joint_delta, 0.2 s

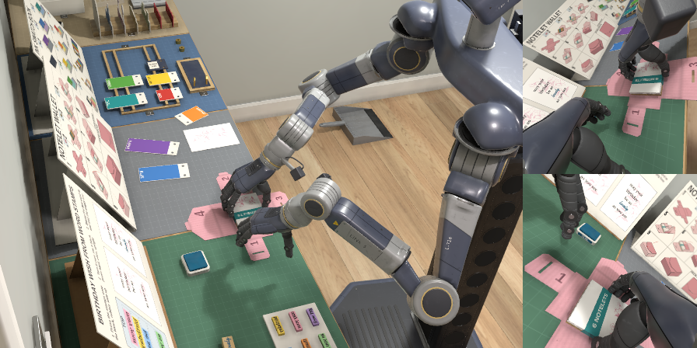R joints 31 48 -83 99 19 -78 52, 501 -46 825, 0 0 -100, 99 16 0, 74, tips 15 2 124, 21 91 125, 3 92 125, -12 89 121, -28 88 109. L joints 51 46 -73 106 46 -76 3, 484 125 873, 0 0 -100, -81 59 0, 92, tips 15 7 124, 21 -100 125, 4 -100 125, -13 -100 121, -28 -100 105. Torso joints 546. Base. Camera 744 1200 2055, -16 -73 -66, -98 17 5

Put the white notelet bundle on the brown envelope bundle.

R501500500499502502499502t500498500i500502500m500502500r500502500l500501500 L500500500500500500500501t500500500m500499500r500500500l500500500 B500500500
